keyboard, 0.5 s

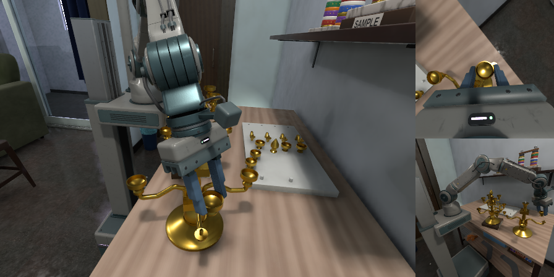R 13 247 261, 27 94 -21, -68 3 -73, 41. Base. Camera 439, 2 45 89, 100 -3 0

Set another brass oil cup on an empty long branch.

> a12 f9 s18 x10
